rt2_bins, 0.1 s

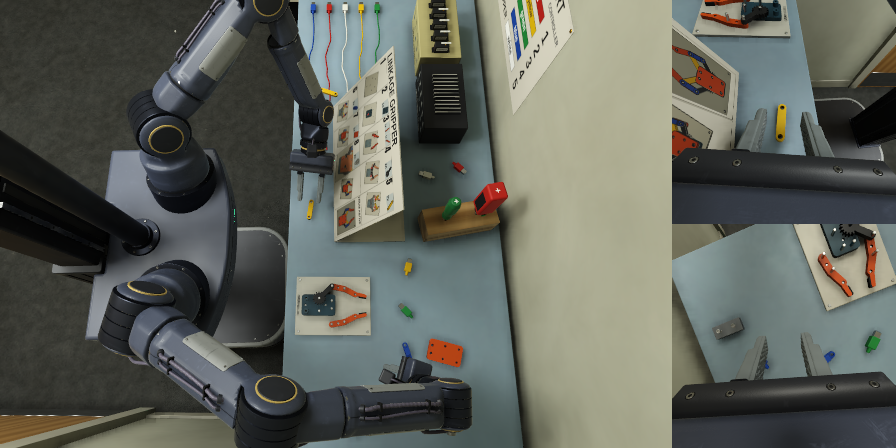R 531 -331 936, -39 14 -91, 33 95 0, 39. L 362 131 853, -12 -77 -63, -99 16 0, 40. Base. Camera 431 -277 1917, 0 30 -96, 100 -3 -1

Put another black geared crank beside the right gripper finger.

0 130 126 126 128 131 142 165 128 128 128 128 128 128 163 128 128 128
